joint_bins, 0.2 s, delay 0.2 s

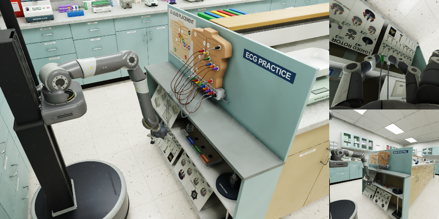R joints -16 87 -18 93 -27 -45 -53, 634 57 446, 45 25 -86, -54 84 -3, 22, tips 0 -24 176, 30 124 157, 0 22 178, -30 124 157. Torso joints 685. Base. Camera 135 -1157 1580, 32 77 -56, 92 -39 -2

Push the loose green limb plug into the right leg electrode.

128 130 129 119 121 135 133 38 128 128 128 128 128 128 128 128 128 128 128 128 128 128 128 128
